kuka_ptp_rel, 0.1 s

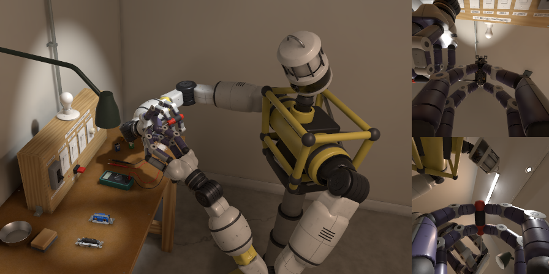R joints 78 41 -86 86 24 88 82, 595 -132 1289, -54 65 54, 33 -43 84, 18, tips 30 -23 209, 29 21 209, -29 18 209, -29 -18 209. L joints 28 10 -25 123 -133 30 80, 718 -36 1272, 56 -74 37, 80 60 0, 11, tips 30 18 232, 29 -19 234, -29 -19 235, -29 21 234. Torso joints 614. Camera 935 1361 2171, -26 -81 -53, -96 26 8

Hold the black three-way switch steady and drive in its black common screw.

R: PTP_REL {A1 -0.07, A2 0.34, A3 0.03, A4 0.40, A5 -0.02, A6 -0.04, A7 -0.04}
R: GRIP(3.2)
L: GRIP(0.0)
